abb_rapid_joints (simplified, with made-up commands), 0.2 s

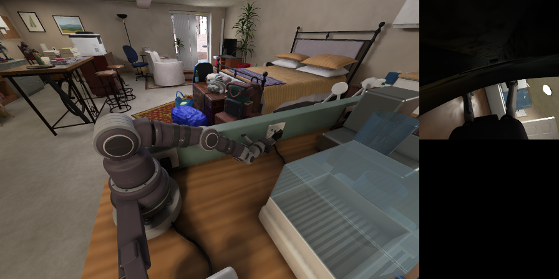R joints -1 104 -19 33 -8 -50 -77, 510 14 65, 98 20 0, 0 0 100, 54. Camera 43 -264 401, 39 70 -60, 87 -49 0
MoveAbsJ [-1.2,104.2,-19.4,33.2,-7.6,-49.9,-76.8], v10, fine, tool0;
g_MoveTo 54.2;

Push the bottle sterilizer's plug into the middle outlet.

MoveAbsJ [-1.6,101.2,-20.2,40.4,-9.1,-54.1,-77.4], v150, fine, tool0;
